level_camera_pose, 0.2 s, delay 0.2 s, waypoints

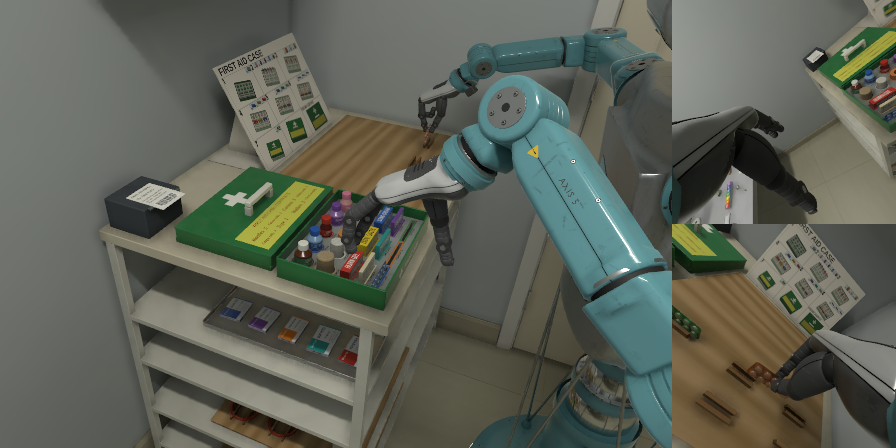R 279 571 1360, 0 100 0, -91 0 41, 0, tips 15 39 125, 16 54 126, 6 44 68. L 97 387 536, 0 100 0, 97 0 -26, 96, tips 15 12 123, 21 -106 124, 4 -106 125. Base. Camera 680, 2 55 83, 100 -4 0
R570643590500600500409500541000t500500500i500500500m500500500 L524597384500600500597500474096t500500500i500500500m500500500 B500500500

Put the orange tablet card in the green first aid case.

R563643564500600500408500540000t501506498i501493498
